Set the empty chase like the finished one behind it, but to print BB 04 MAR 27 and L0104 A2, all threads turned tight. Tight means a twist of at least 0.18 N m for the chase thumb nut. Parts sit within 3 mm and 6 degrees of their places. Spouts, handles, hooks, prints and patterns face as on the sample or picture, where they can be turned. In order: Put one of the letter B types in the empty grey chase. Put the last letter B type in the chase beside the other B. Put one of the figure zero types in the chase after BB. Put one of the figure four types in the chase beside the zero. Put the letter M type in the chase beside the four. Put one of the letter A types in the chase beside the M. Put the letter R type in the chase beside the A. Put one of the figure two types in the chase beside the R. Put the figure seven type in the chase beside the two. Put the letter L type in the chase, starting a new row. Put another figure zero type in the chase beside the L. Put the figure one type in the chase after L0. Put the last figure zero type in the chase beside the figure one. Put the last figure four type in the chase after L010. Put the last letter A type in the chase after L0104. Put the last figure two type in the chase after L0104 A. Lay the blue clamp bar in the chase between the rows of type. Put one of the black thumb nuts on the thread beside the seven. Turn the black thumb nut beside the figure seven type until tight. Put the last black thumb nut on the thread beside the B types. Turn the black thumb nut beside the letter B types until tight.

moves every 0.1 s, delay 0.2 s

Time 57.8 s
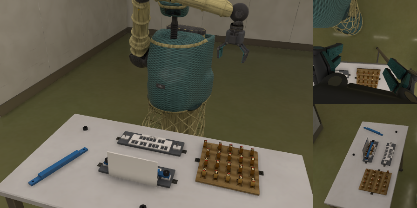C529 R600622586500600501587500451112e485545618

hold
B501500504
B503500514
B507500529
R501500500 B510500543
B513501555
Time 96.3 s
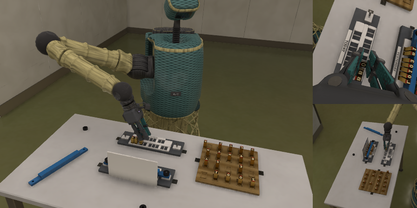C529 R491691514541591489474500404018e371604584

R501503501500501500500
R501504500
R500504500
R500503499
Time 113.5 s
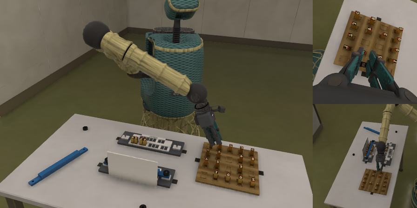C529 R570681494541590488473500404018e441580538

R439500515501499501500e442508528
R439500515
R439501514
R441500514
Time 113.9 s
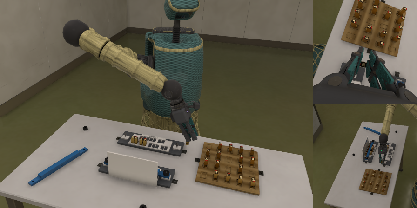C529 R541681501541590489474500404018e417582549

R446500513
R453500512
R462500510
R469500507
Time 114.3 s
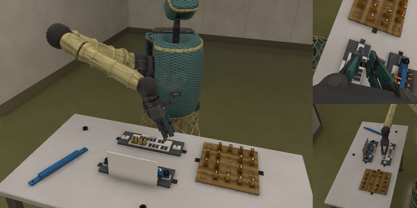C529 R517681507541590489474500404018e393590564

R477501505
R484503504
R490508502
R495513501
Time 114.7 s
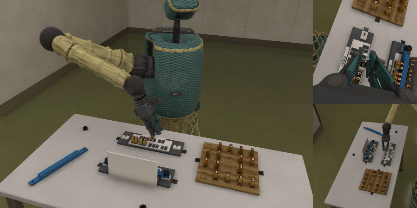C529 R504681510541591489474500403018e381596574

R498513500
R500510500
R500509500
R501510500
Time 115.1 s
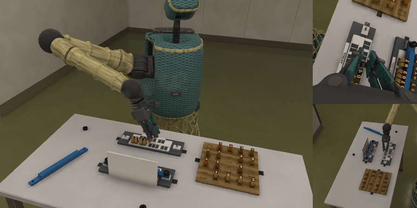C529 R502686511541591489474500404018e378599575

R501508500
R500505500
R500502501
hold
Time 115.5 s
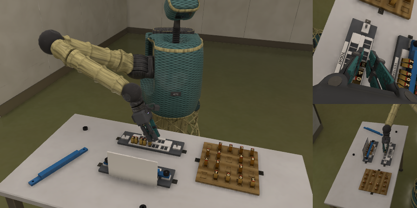C529 R502690511541591489474500403018e379600574

hold
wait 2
R500501500
R500502500500501500500
R500503500
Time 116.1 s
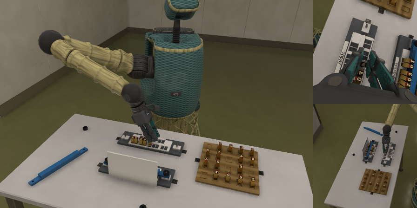C529 R502691511541591489474500404018e379600574

R501503500
R501504500
R500504500
R500504500
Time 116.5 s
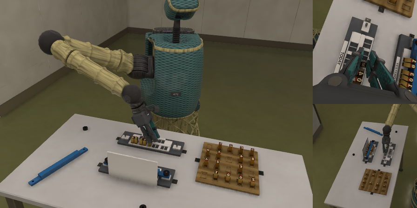C529 R502692511541591489473500404018e379600573

hold
R500502500
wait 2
R500502500500501500513
hold
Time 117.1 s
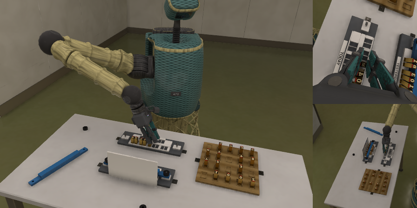C529 R502693511541591489473500404018e379601573

hold
hold
R501496500
R501491500
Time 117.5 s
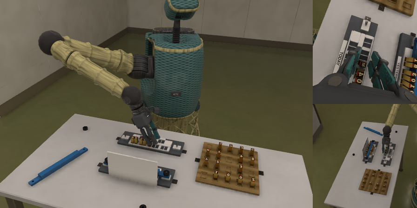C529 R502694511541591488472500404031e379601573

R501484500500499500500
R501477500500498500500
R505478500500495500500
R509486500500491500500
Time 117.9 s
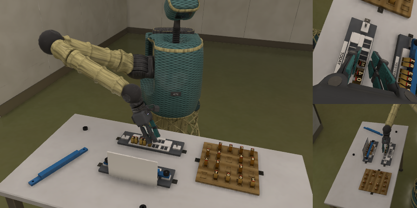C529 R502690511541591489473500404031e379600574

R514495499500485500500
R519499498500479500500
R524500498500473500500
R528500497500468500500
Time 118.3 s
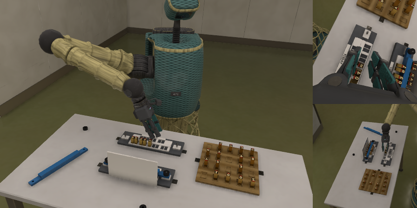C529 R505684510542591494486500401031e380600572

R531500497500463500500
R533500497500459500500
R534500496499457500500
R535500495499456500500e551507455
